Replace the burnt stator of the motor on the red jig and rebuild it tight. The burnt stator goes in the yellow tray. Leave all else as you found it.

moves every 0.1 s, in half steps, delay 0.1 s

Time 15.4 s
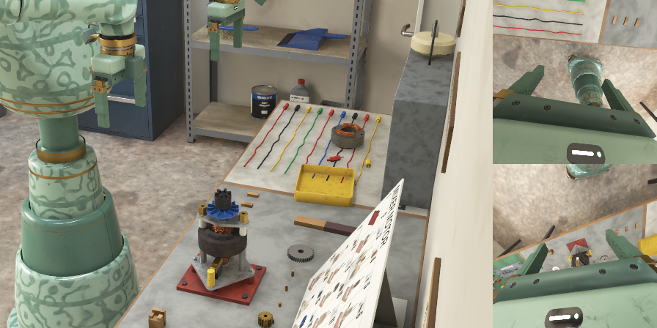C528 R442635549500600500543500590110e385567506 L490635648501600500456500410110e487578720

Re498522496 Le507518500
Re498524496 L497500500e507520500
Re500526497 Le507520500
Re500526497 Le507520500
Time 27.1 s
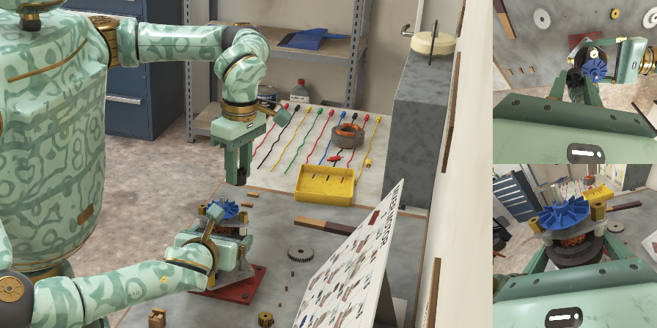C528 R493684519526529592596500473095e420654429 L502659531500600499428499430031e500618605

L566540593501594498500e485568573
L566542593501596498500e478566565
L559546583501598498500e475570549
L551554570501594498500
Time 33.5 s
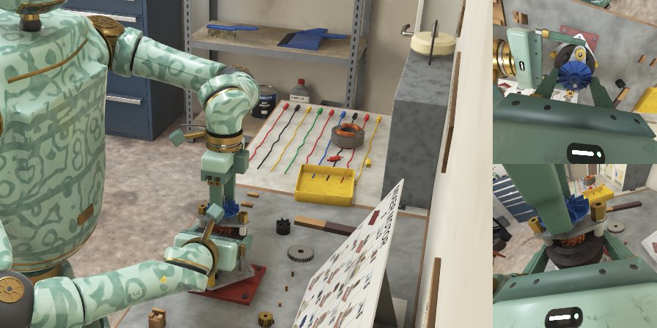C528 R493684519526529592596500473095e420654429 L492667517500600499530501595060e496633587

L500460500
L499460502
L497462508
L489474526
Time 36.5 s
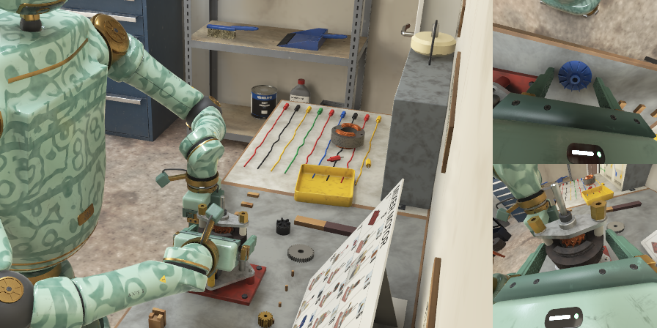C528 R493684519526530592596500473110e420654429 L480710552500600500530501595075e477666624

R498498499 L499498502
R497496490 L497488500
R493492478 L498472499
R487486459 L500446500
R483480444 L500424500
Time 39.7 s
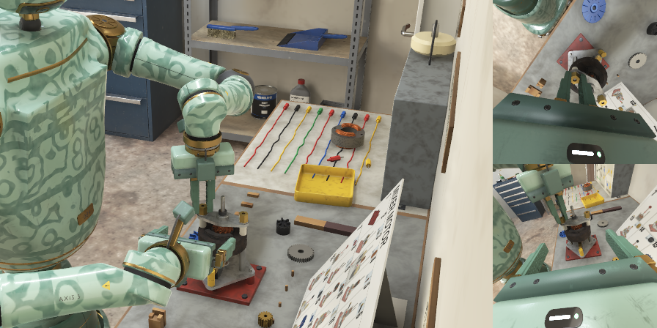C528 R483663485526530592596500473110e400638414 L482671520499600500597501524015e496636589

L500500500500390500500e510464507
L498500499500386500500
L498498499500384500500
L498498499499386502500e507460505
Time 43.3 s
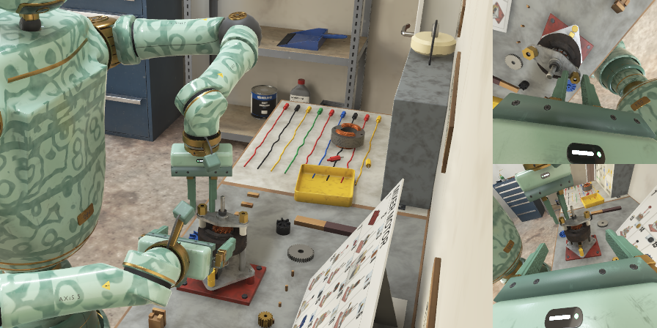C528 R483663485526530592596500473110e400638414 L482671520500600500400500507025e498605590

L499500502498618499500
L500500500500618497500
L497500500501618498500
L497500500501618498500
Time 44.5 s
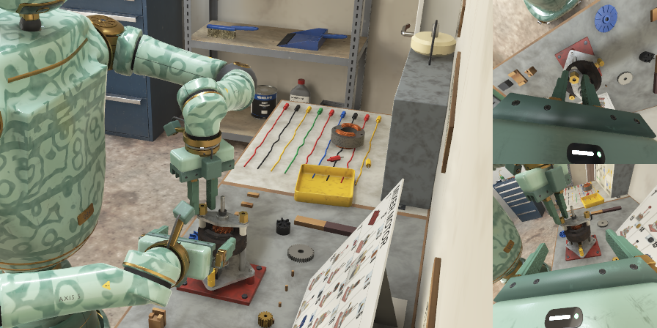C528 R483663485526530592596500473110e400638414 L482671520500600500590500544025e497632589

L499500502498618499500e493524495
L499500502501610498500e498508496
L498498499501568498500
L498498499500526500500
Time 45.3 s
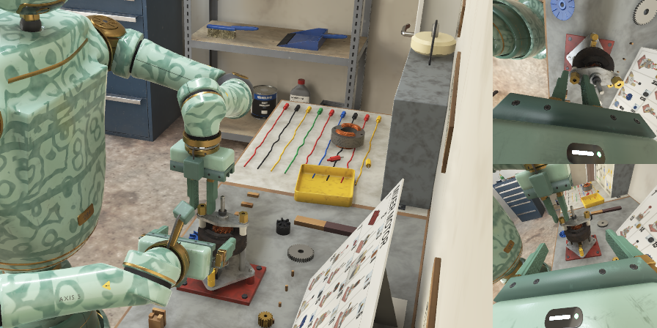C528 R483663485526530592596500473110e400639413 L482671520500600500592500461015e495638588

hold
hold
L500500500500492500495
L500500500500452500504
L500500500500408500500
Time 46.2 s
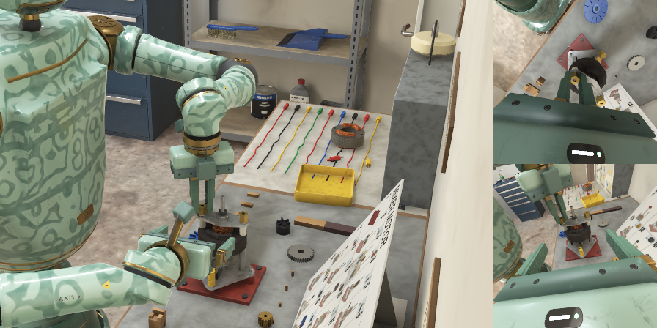C528 R483663485526530592596500473110e400639414 L482671520500600499588500547015e498627590

L500500500500382500500
L500500500500382500500
L500500500500382500500
L500500500499382502500e502464501
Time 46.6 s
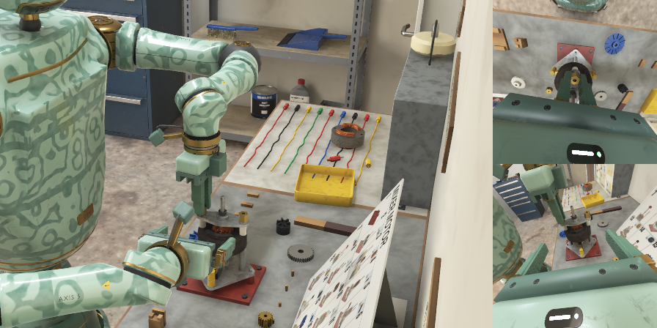C528 R483663485526530592596500473110e400639414 L482671520500600500520500598015e499617591

L502500501499382502500
L502500501500382503500
L500500500502382501500
L500500500502382501500
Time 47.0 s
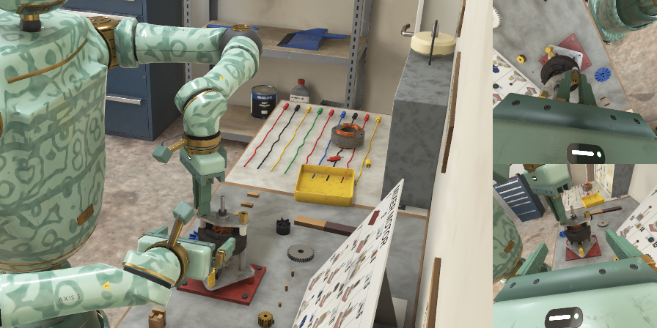C528 R483663485526530592596500473110e400639413 L482671520500600499447500585015e499611591

L499500502500382500500
L499500502500382500500
L499500502502382501500
L499500502502384501500e491466491
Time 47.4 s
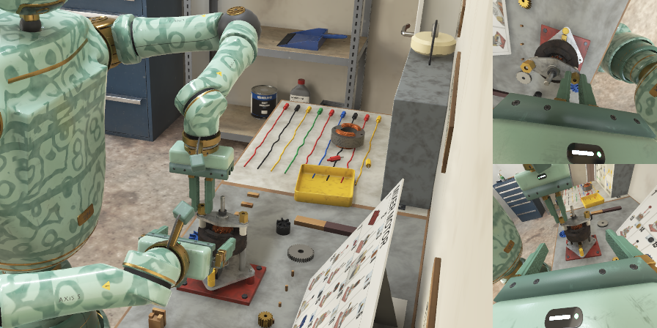C528 R483663485526530592596500473110e400639413 L482671520500600499401500514015e498601590

L499500502502382501500
L499500502499382502500
L497500500499382502500
L497500500500382503500
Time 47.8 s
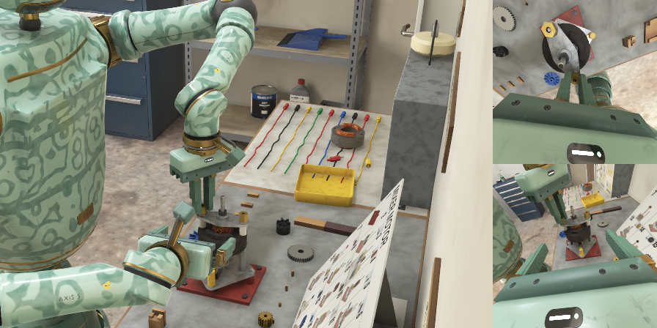C528 R483663485526530592596500473110e400638414 L483671520500600499433500426015e495590587

L497500500500382503500
L497500500502392501500
L497500500500430500500
L497500500500474500510
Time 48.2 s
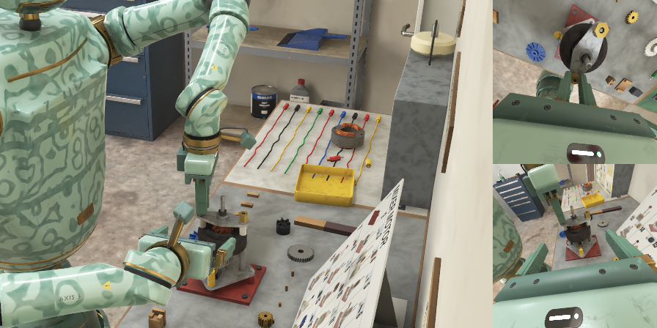C528 R483663485526530592596500473110e400638414 L483671520500600500501500400015e491583584

hold
hold
hold
L500498500500508500500
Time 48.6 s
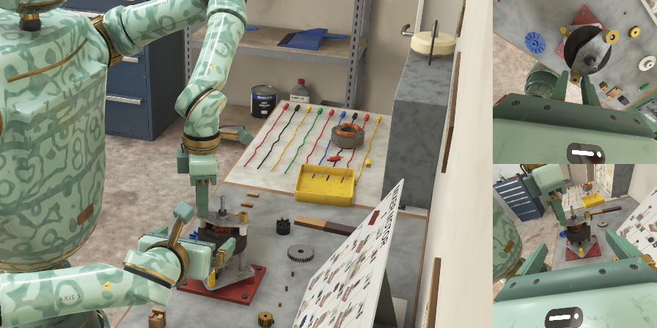C528 R483663485526530592596500473110e400638414 L482671520500600500512500401025e491582584

L500498500500548500500
L500498500500592500500
L499500502500614500500
L499500502498618499500
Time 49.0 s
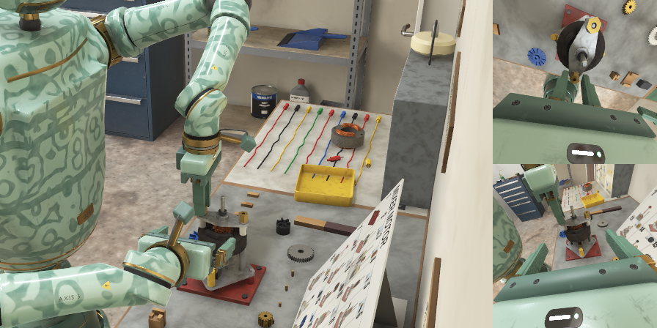C528 R483663485526530592596500473110e400638414 L482671520500600500468500405025e493586585

L500500500498618499500
L500500500501618498500
L500500500501618498500
L499500502501618498500
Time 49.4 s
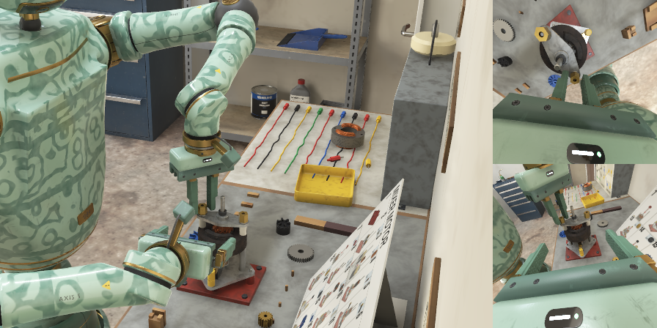C528 R483663485526530592596500473110e400638414 L482671520500600500403500474025e497598589

L499500502498618499500
L499500502498618499500
L500500500500618500500
L498500499501618498500
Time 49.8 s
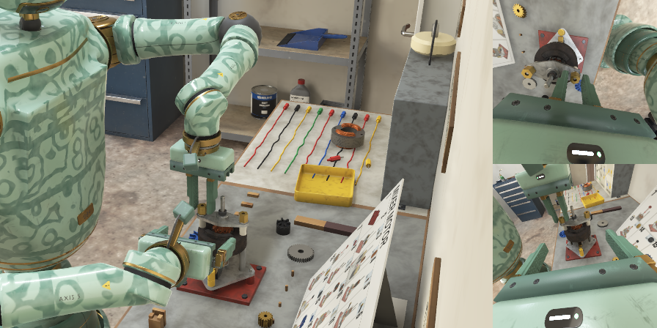C528 R483663485526530592596500473110e400638414 L482671520500600500418500557025e499607591

L498500499501618498500
L499500502498618499500
L499500502498618499500
L499500502500618497500
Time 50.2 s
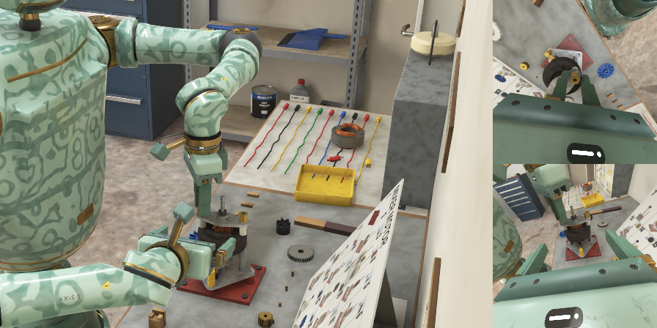C528 R483663485526530592596500473110e400638414 L482671520499600499480500598025e499614591

L498498499501618498500e498546496
L500498500501618498500
L499500502500618500500
L499500502500618500500
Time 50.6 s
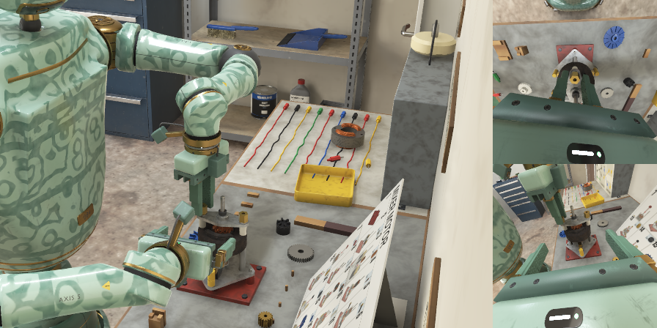C528 R483663485526530592596500473110e400639414 L482671520500600500571500570025e498625590

L499500502498618499500
L500500500498618499500e490546493
L500500500500618500500
L500500500501610498500
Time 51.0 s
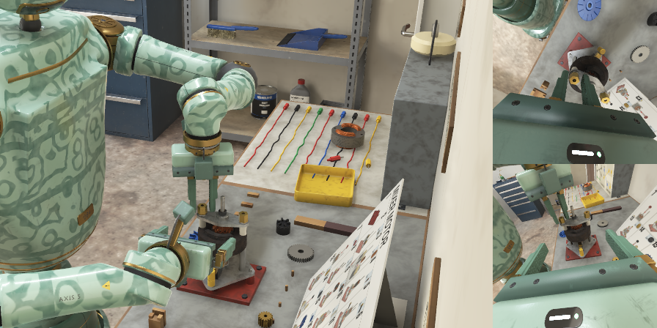C528 R483663485526530592596500473110e400639413 L483671520499600500600501491025e497634589

L497500500501570498500
hold
L499500502500504500500
hold
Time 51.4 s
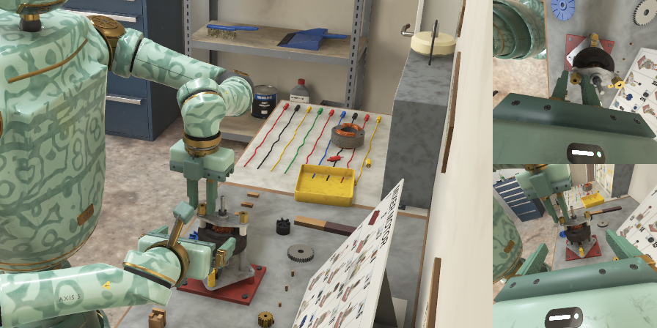C528 R483663485526530592596500473110e400639413 L482671520500600500592500461025e496636588

L500498500
L500498500500498500485
hold
hold
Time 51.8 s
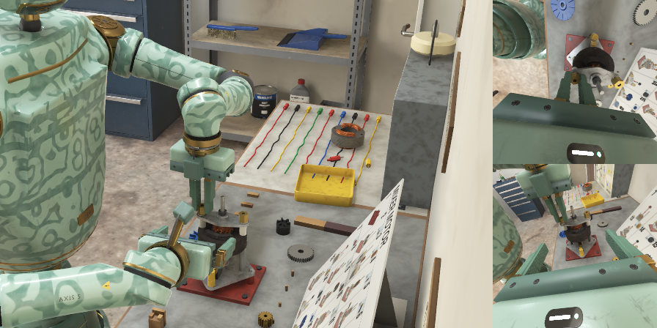C528 R483663485526530592596500473110e400639413 L482671520500600500592500461015e496636588

hold
L500500500500492500495
L500500500500452500504e502490504
L500500500500408500500
L500500500500386500500
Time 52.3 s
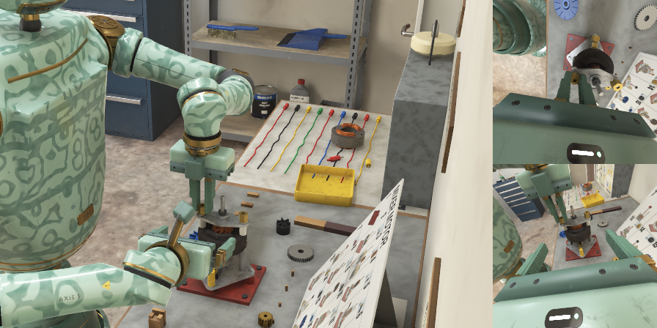C528 R483662485526530592596500473110e400638414 L482671520500600500599500484015e496633589

L500500500500382500500e511460508
L500500500500382500500
L500498500500382500500
L500498500499382502500
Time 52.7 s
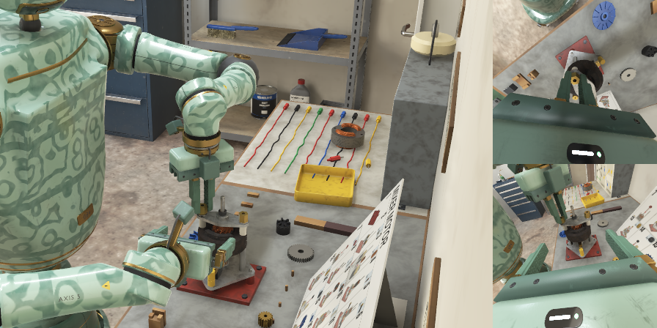C528 R483663485526530592596500473110e400639414 L482671520500600500583500556015e498627590

L500498500499382502500e504462505
L500498500499382502500
L500498500499382502500
L502498501499382502500
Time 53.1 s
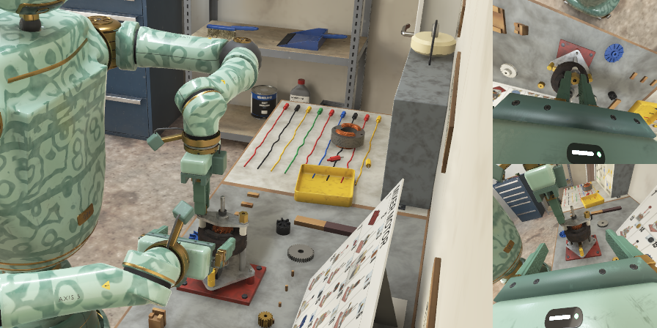C528 R483663485526530592596500473110e400639414 L482671520500600499499501600015e499615591

L502498501502382501500
L502498501502382501500
L500498500500382500500e497464498
L500498500500380500500
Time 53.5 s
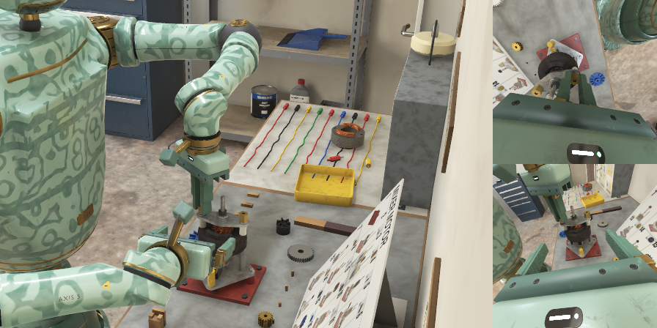C528 R483663485526530592596500473110e400639414 L482671520500600500431500572015e499608590

L499498502500382500500
L499498502500382500500
L499498502499382502500
L499498502499382502500
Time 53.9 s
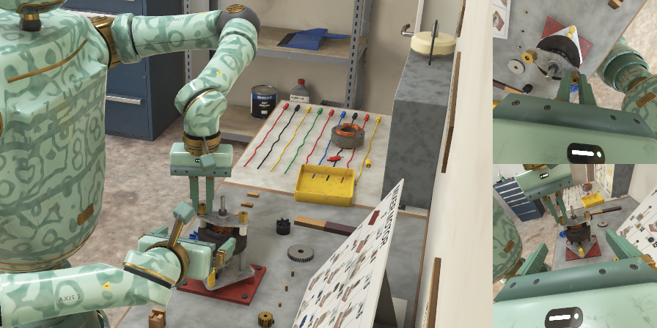C528 R483663485526530592596500473110e400638414 L482671520500600500400500493015e498600589

L497498500500382503500
L497498500500382503500
L497498500500382503500
L497498500500382503500
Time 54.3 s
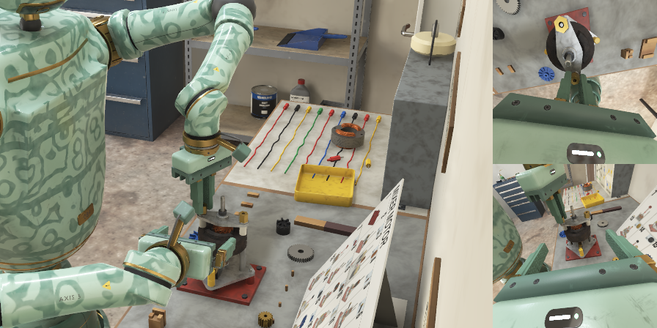C528 R483663485526530592596500473110e400638414 L483671520500600500441500419015e495590587

L496498499500390500500
L496498499500430500500
L496498499500474500510
hold
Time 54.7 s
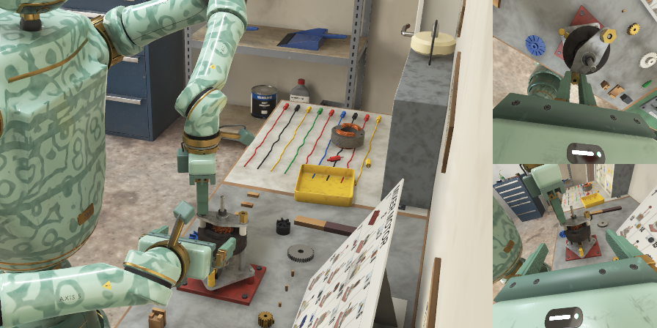C528 R483663485526530592596500473110e400638414 L483671520500600500511500401015e490582584

hold
hold
L500500500500508500500
L500500500500548500500
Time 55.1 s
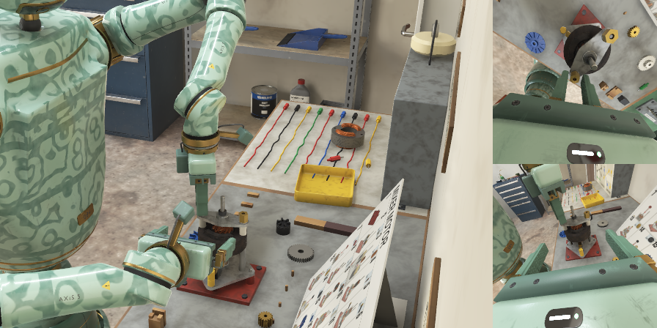C528 R483663485526530592596500473110e400638414 L482671520500600500512500401025e490582583

L500498500500592500500
L502498501500614500500
L500500503500618500500
L499500502498620499500
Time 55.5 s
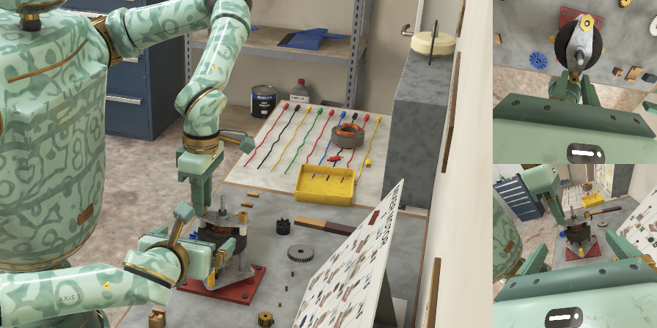C528 R483663485526530592596500473110e400638414 L482671520500600500458500409025e494588586

L499500502500620497500
L500500500500618497500
L500500500501618498500
L500500500501616498500
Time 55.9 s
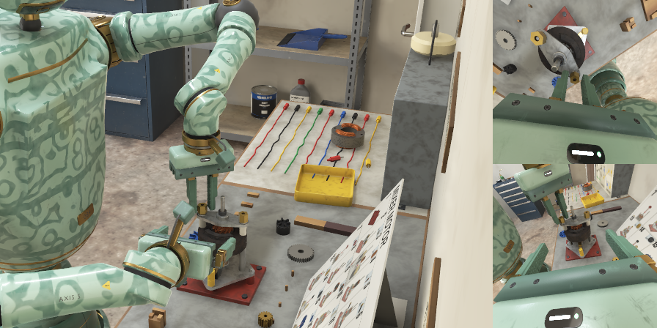C528 R483663485526530592596500473110e400638414 L482671520500600499403500475025e497598589

L500500500500618500500
L499500502500618500500
L499500502500618497500
L497498500500618497500
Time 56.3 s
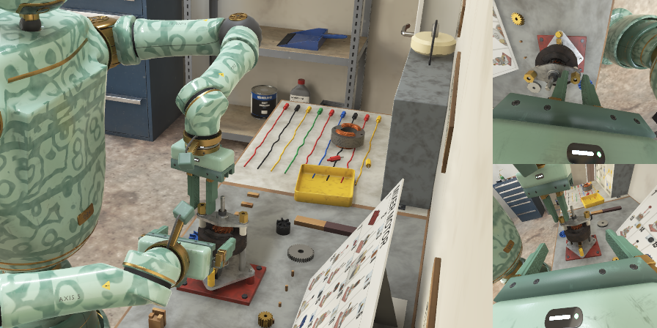C528 R483663485526530592596500473110e400638414 L483671520500600499425500566025e499609591

L498498499500618500500
L500500500500618500500
L499500502501618498500e498548499
L499500502500618497500
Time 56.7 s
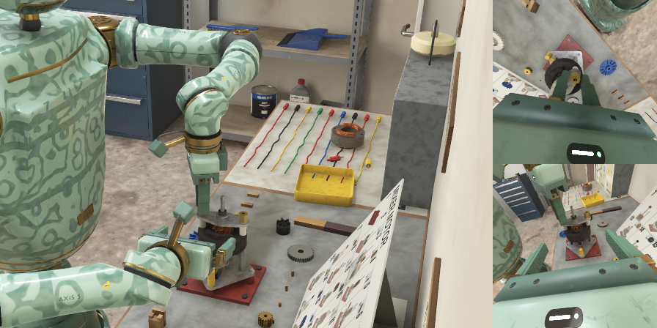C528 R483663485526530592596500473110e400638414 L483671520499600500502500600025e499618591

L497500500498618499500
L500500500500616500500
L500500500501618498500
L500500500500618497500e492544494
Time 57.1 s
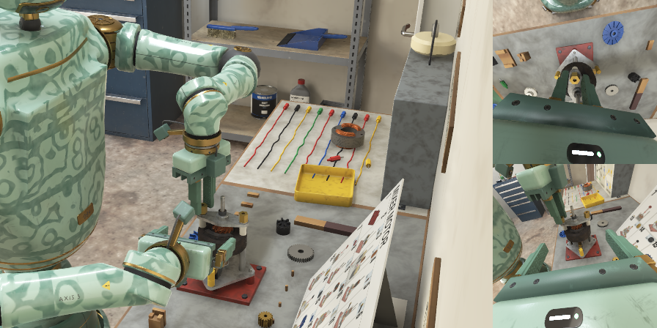C528 R483663485526530592596500473110e400638414 L482671520499600500571501571025e498625590

L499500502498618499500
L499500502500618500500
L497500500501610498500e488540489
L498500499500570500500
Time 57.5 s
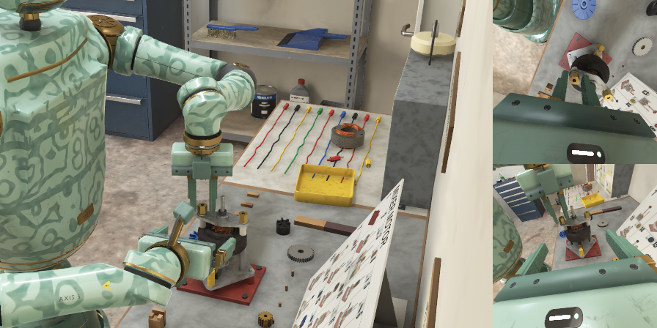C528 R483663485526530592596500473110e400638414 L482671520500600500600500491025e497633589

hold
hold
L499500502501500498500
hold
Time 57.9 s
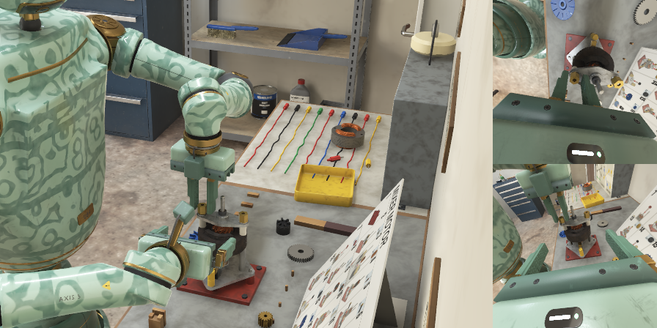C528 R483663485526530592596500473110e400638414 L482671520499600500592501461025e495637588

L499498502500500500485
hold
hold
hold
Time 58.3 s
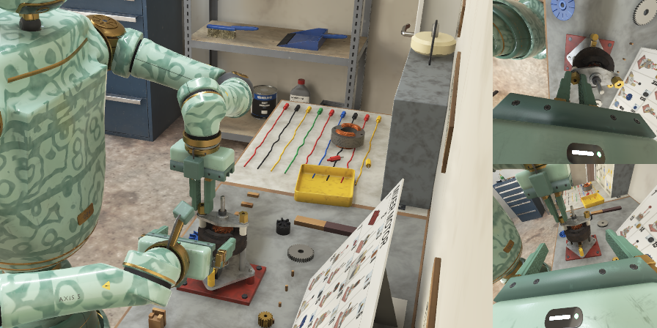C528 R483663485526530592596500473110e400638414 L482671520500600500592500461015e495637588

L500498500500492500495
L500498500500452500504
L500498500500408500500
L500498500500386500500
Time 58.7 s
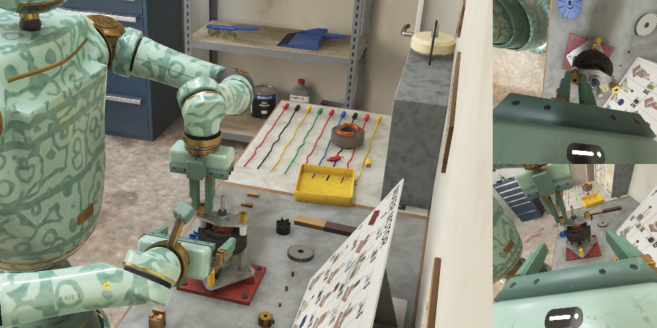C528 R483663485526530592596500473110e400638414 L482671520500600500599500483015e496635588

L500498500500380500500e511460508
L500498500500380500500
L500498500500382500500
L500498500499382502500
